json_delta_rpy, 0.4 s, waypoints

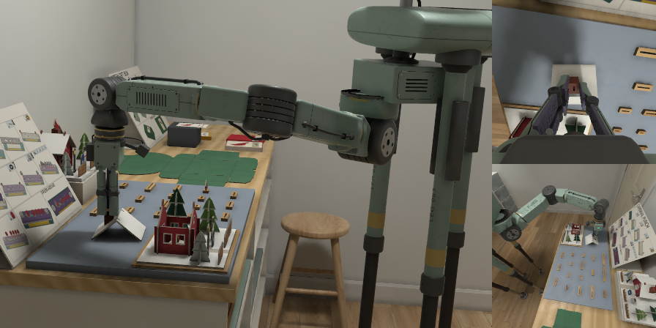R 802 -60 84, 1 0 -100, -26 -97 0, 18. Base. Camera 958 1400 516, -30 -93 -22, -96 29 5

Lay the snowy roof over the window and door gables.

{"arm": {"position": {"x": -14.3, "y": 13.5, "z": 88.5}, "rotation": {"roll": 0.1, "pitch": -0.1, "yaw": -11.1}, "grip": 0.11}, "base": {"forward": -0.1, "left": 0.0, "turn_left": 0.0}}
